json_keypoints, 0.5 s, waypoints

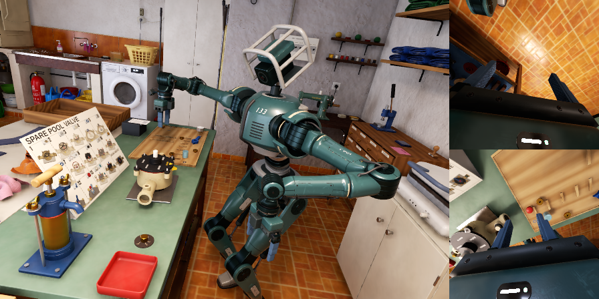R 415 -302 1019, 0 1 -100, -70 -72 -1, 50. L 281 403 853, 0 0 -100, 0 100 0, 110. Base. Camera 737 931 1437, -44 -81 -38, -90 43 12
{"right": {"points": [415.1, -302.7, 1138.7, 439.9, -276.9, 1019.0, 391.0, -327.0, 1018.5]}, "left": {"points": [280.7, 403.0, 973.1, 280.7, 467.8, 853.0, 280.8, 337.8, 853.2]}, "base": [0.0, 0.0, 0.000]}

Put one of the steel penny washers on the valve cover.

{"right": {"points": [369.2, -426.7, 1139.0, 398.6, -411.9, 1019.1, 340.7, -441.5, 1018.9]}, "left": {"points": [280.5, 402.6, 973.5, 280.4, 467.6, 853.5, 280.5, 337.6, 853.6]}}
